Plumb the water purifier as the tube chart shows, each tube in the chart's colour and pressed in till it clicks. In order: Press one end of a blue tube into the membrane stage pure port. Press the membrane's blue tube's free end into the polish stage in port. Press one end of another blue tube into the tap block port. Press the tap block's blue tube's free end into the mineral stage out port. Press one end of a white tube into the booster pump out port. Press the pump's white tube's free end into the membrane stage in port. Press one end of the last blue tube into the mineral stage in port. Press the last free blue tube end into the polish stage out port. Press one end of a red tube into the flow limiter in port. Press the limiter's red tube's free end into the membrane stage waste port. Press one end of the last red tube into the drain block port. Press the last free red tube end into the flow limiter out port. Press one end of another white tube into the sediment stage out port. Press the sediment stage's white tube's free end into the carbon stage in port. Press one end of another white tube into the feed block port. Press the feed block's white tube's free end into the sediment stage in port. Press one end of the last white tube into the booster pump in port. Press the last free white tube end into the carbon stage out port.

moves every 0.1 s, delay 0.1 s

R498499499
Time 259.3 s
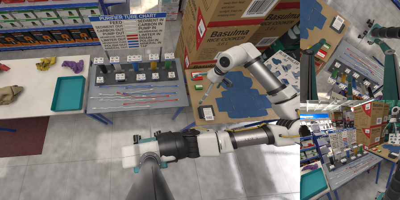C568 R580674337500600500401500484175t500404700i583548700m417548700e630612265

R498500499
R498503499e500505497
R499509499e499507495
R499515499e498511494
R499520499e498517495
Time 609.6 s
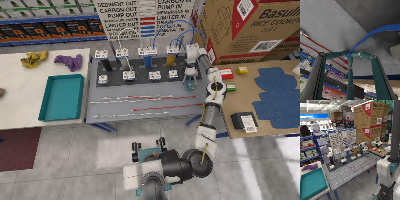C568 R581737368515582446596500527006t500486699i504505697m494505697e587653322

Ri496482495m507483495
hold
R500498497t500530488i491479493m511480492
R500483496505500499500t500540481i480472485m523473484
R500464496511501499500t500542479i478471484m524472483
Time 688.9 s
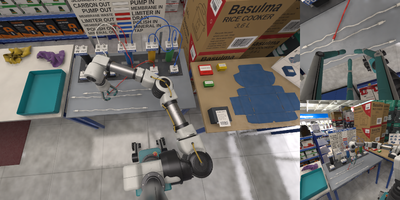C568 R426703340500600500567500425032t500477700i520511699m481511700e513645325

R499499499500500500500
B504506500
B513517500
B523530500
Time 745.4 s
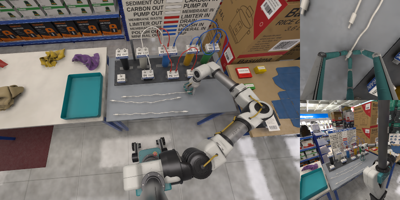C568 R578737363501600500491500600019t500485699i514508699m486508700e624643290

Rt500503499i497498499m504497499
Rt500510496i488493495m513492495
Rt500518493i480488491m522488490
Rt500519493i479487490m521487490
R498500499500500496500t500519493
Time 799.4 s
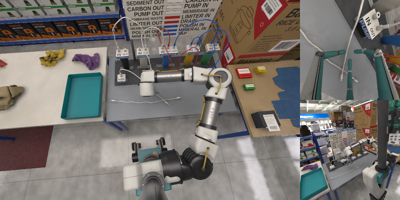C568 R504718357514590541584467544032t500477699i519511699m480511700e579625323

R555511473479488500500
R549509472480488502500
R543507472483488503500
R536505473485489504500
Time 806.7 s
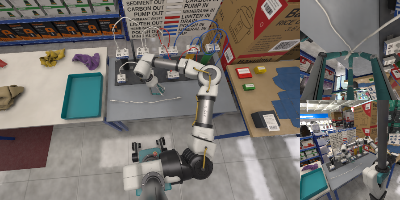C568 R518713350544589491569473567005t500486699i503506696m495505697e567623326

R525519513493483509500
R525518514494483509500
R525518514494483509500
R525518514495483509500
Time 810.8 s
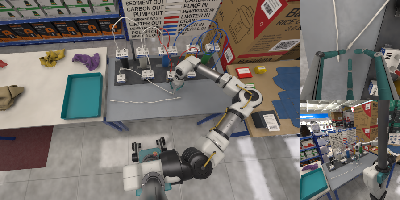C568 R544727361500600500535500594032t500477700i520511700m481511699e612637304

R487532500500508500500
R494522499
R498511499
hold
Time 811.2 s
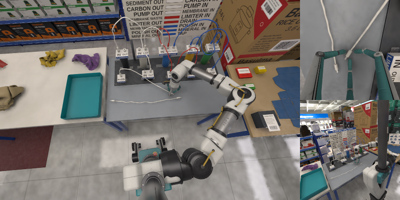C568 R540737361500600500543500590032t500477700i520511700m481511699e608640307

hold
Rt500504500i497499500m502499500
Rt500506500i495498500m504498500
Rm504498500
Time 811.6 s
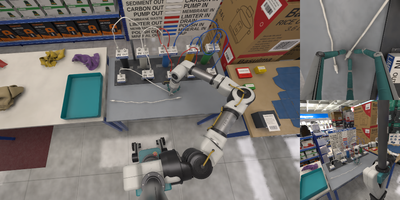C568 R540737361500600500543500590029t500479700i518511699m482510699e608641308

Rt500506500i496497500m504498500
Rt500506500i496497500m504498500
Rt500506500i496497500m504498500
R500500499t500501499i499500500m504497500
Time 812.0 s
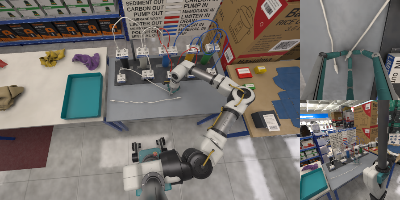C568 R540737361500600500543500590018t500485700i514508700m486508700e608641308

Rt500506498i494496498m505496498
Rt500514494i485490493m513491494
Rt500521492i477486489m520487490
R499500499500500498500t500521492i478484489
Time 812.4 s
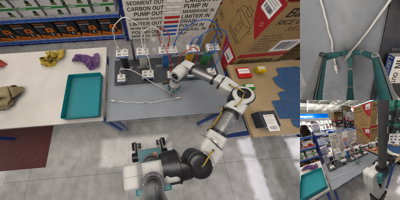C568 R541737361500600500543500590011t500487699i510508699m493507698e608641308

R497500500497500492500t500521492i487485493m512486493e482494514
R495501501494500486500t500519493i490485495
R494501502491500481500i491484495m511485494
R493502502490500478500
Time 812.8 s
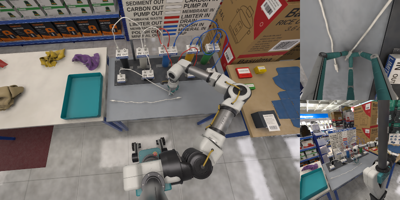C568 R540737361509600496543500590006t500487699i504507697m494507697e604639311

R493502502490500477500t500520493i492483494m511485494
R494503501490500477500
R494504501490500477500i494482494m511485493
R495504501490500478500
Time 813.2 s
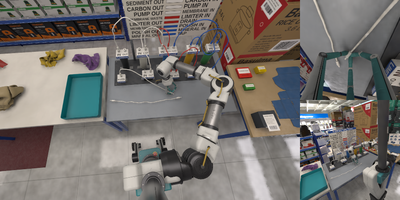C568 R540737362533593484543500590006t500487699i503506696m494506697e586638322

R495505500490500477500t500521492i495482495m510485493
R496505500491500479500i497482496m510485494
R497504499493500484500
Ri499482497m509485494
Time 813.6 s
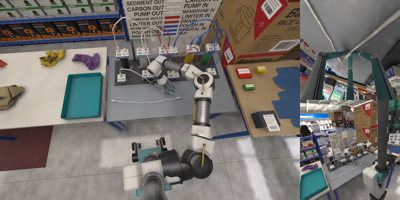C568 R541737361554580474543500590006t500486699i503505696m494505697e567641329

hold
hold
Rm508485494
hold
R500492498503500500500t500531486i491477492m516479489
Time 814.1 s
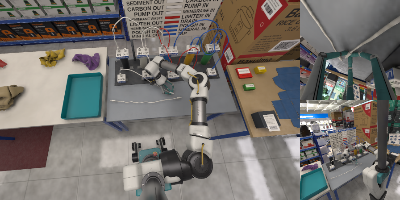C568 R541737361558577472543500590006t500486699i503506696m494505697e562643330

R500476497507502499500t500533485i490475491m518478488
R498459498512504499500t500532486
R493446500517506499500t500529488i494477493m513480491e512461493
R485445503520508500500t500524491i499483497m506482494
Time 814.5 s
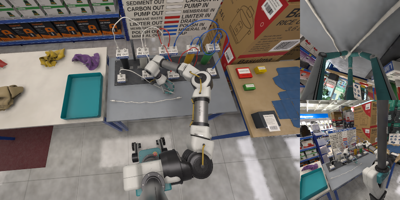C568 R541732361558578476545494589005t500486699i504505696m495504697e565638329

R476452507522509500500
R469461511522509500500i498483496
R465467513522509501500t500525490m506483494
R464470514523508501500
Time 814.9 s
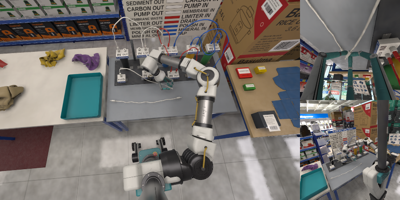C568 R534716364556582491553473581006t500485699i505505697m495504697e565626327

R463470514523508502500
R463471514523509503500t500526490
R463471514523509504500
R464471515523509504500
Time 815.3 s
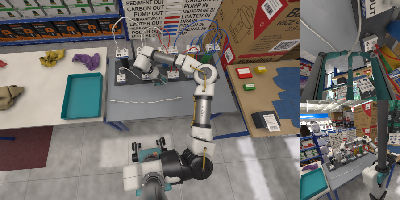C568 R522706370555583507560455566006t500485699i505504697m495504697e558620326

R464471514523508505500
R463472514522508505500
R463472514522508506500t500523492i483489491m517489491
R463472514522508506500
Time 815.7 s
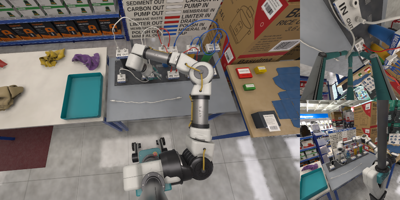C568 R511697377552582523569444546006t500485699i505504697m495504697e551614325

R464472515523508507500e475485494
R464472514523508508500
R463472514522508508500
R463472515522507509500
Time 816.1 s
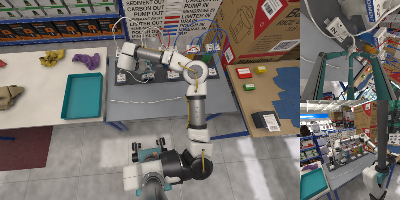C568 R499688383549578538576440524006t500487699i504506697m496506696e543609323

R463473515522507509500
R464473515522506510500
R464473514522506510500
R470477511518505508500
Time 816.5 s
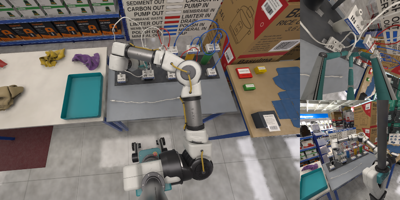C568 R487679390546572553583445503006t500487699i504506697m496506696e535605321

R480485507511503505500
hold
hold
hold
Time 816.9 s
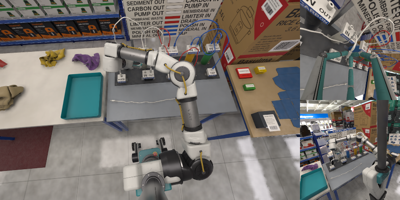C568 R479673394543566561587452491006t500487699i504506697m496506697e530604319

hold
R497496500504501502500t500522491i482486490m517486490
R495493501507502504500t500523491i481485489m518485490
R493490501510503505500t500524491
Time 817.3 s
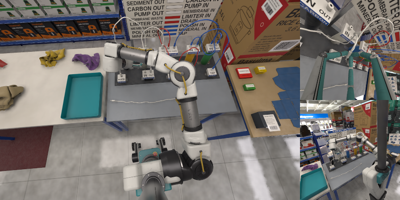C568 R479673394543566562587452490006t500487699i504506697m496506696e530604319

R492489501511503506500m519485490
R492489501512503506500
R491489502512503507500
R491489502512503507500
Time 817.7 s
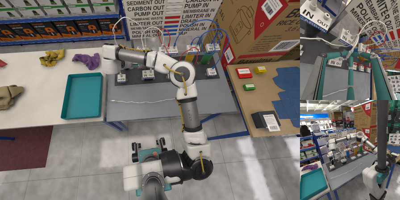C568 R477669395541561568590460482006t500487699i504506697m496506697e529602318

R491489502512503507500
R491489502512502507500
R492489502512502507500
R492489502511502507500
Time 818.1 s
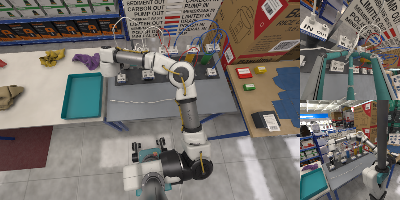C568 R474666397539554575592470474006t500487699i504506697m496506697e528601317

R492489502511502507500
R491489503511502507500
R491489503512502507500
R491489502512502508500
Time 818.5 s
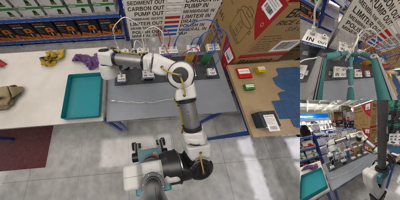C568 R471662399537547580593481468006t500487699i504506697m496506697e527600316

R491489502512501508500
R492489502511501508500
R493490502509501507500
R494493501506501504500
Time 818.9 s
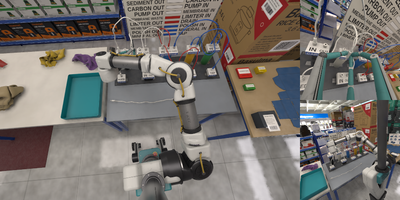C568 R469658400534540585594494465006t500487699i504506697m496506697e525599315

R496496499503500502500
hold
R499498499
hold
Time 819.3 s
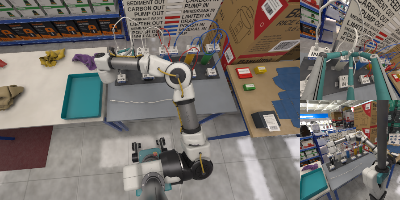C568 R467656401533536587593500464006t500487699i504506697m496506697e524599315

hold
R504503510
R508508522
R513512535
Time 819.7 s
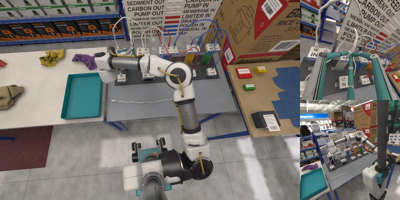C568 R468657403533536587594500465006t500487699i504506697m496506697e525599315

R515515540
R516515543501500500500
R516515543
R515516541
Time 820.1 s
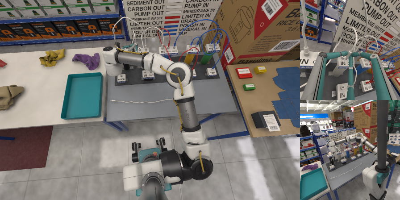C568 R473662416534536587593500464006t500487699i504506697m496506697e526604319

R514518538e500521509
R509519526
R504518514
R500513504
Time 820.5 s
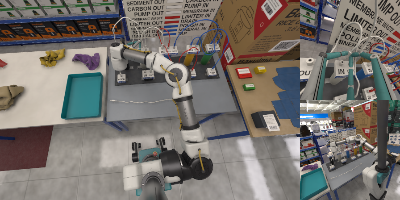C568 R477668428534536587593500464006t500487699i504507697m496506697e526611322

hold
hold
hold
R499499498
hold
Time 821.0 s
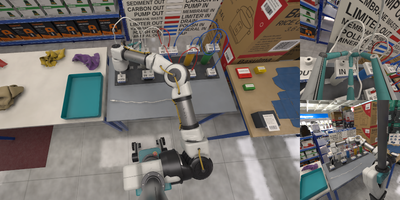C568 R477671429533536587593500464006t500487699i504507697m496506697e526613323

R498502496
R495507493
R493509492
R494507493
hold
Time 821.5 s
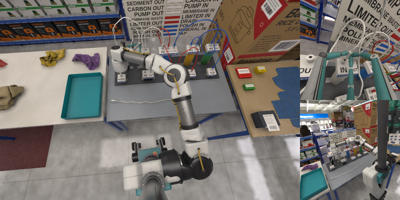C568 R476673428533536587593500464006t500487699i504507697m496506697e525614323

Ri482483489
hold
hold
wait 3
R502499502504500499500
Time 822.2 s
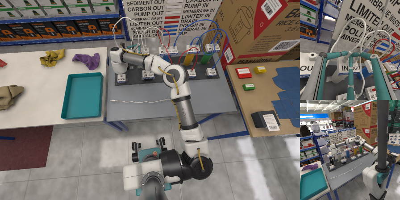C568 R476674427533536587593500464006t500487699i504507697m496506697e525614323

R504501505507500498500
R504505505507500498500
R502508503
R501507502
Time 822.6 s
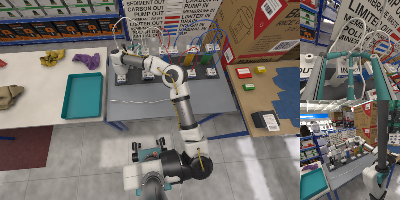C568 R477675429534530589593501464006t500487699i504507697m496506697e524615323

R501506502
R500505501
R499505499
Rt500526489i478481487m523484487
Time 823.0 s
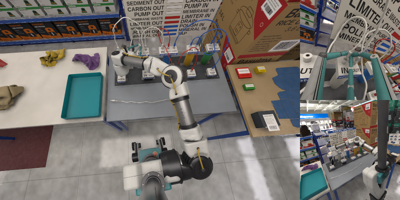C568 R477677430534529590593501464006t500487699i504507697m496506697e523617324

Rt500530487i474479484m527482484
Rt500526489i478481487m523484487
Rt500529488i474478484m526481484
Rt500532486i471476481m529479482
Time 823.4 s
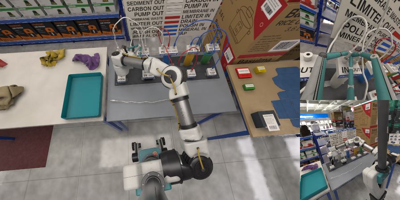C568 R477678430534529590593501464005t500488698i504507697m496506696e523618324

hold
Rt500536483i466474477m534476477
Rt500537482i464473475m536475476
R500503499499500500500t500538482
R501507498496500501500m536475475
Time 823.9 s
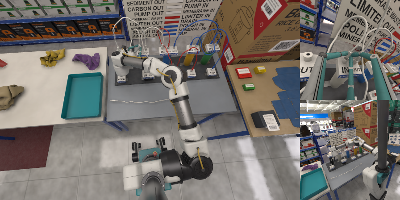C568 R477678430534529590593501464005t500488698i504507696m497507696e523618324

R501511498495500501500
R501514498494500502500
R501515499495500501500
R501518499
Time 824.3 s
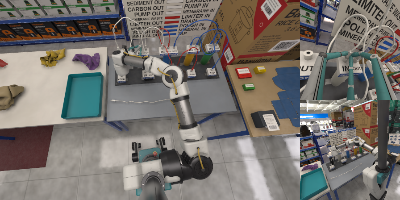C568 R478680430533533588593501464005t500488698i504506696m497506696e524618325

R500518499i463475475
R501516500497500500500
Rm533475477
hold
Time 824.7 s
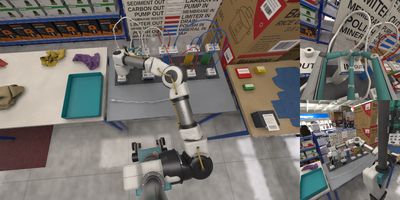C568 R478682430533534588593501465005t500488698i506507697m500507695e525620326

Rt500538482
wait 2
R501506500
R501502500
R501498501
R501495500
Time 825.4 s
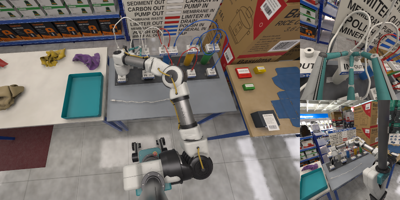C568 R478682430533535588593501464005t500488698i506507697m500507695e525620326

R501495500i461474475
hold
Rm534474476
hold
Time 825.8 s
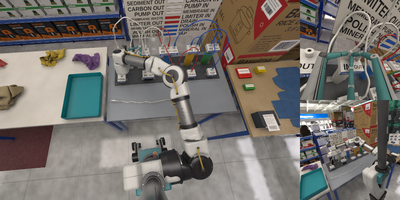C568 R477681429533536587593501464005t500488698i505507697m498507696e525618325

hold
R500498498
hold
hold
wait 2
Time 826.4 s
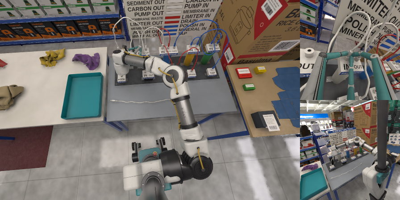C568 R477681428533536587593501464005t500488698i505507697m498507696e525618324

hold
Ri463474475m533474476
hold
Rt500527488i474481484m523481484
Rt500508497i494494496m505494496
Rt500499500i504500500m496500500
Rt500499500i505501500m496501500
Rt500499500i505501501m496501501
Rt500499500m497502501
Rt500494500i507502501m492504501
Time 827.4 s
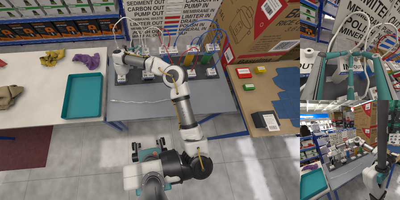C568 R478681428533536587593501464012t500485699i509509697m494508696e525618324

Rt500491500i509503501m489504502
Rt500493501i508502502m488503503
Rt500499500m491501502
R497499495t500501500i502500501m491501502
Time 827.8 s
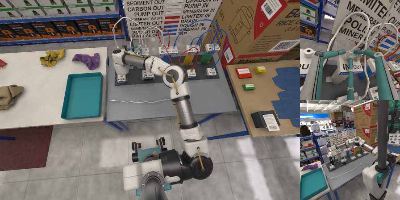C568 R477681429533536587593501464028t500476699i518511698m487511698e525618324

R494494485t500501500m491501502
R489488472499501501500m490501502
R484484457498502505500
R480482446495504510500m501500499
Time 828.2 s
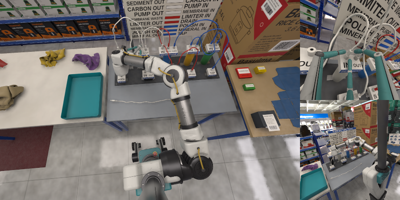C568 R476679425533536587593501464034t500477699i520511699m478512700e525616323

R478485441493506515500m504500499
R478488441491508518500
R478490443490509520500
R479491444489510520500m501499500
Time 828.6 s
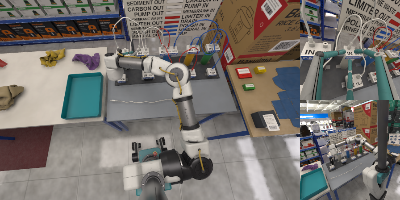C568 R469675407532546583590512459033t500477699i520511699m479512699e526610322

R478493446489510520500
R475497449488511519500
R471504453488512518500
R468510456488513518500
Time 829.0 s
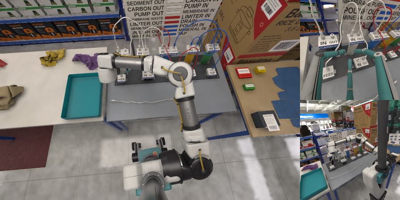C568 R462674389527563573581526447032t500477699i520511699m480511699e527608321

R465517460488513517500
R462521463488514517500
R461524466487514516500
R460526467487515516500
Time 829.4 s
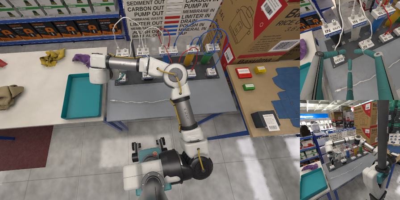C568 R450680375523577559566533432032t500477699i520511699m480511699e521612322

R460526467487515515500
R460526467487515515500
R459526467487516514500
R460527467487516513500
